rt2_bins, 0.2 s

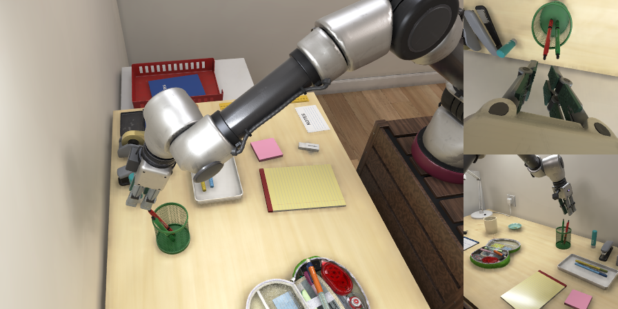R 1031 -27 192, 34 -16 -93, 20 98 -9, 23. Camera 954 491 833, -15 -68 -72, -98 18 3

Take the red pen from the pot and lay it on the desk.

0 135 126 116 122 136 120 221
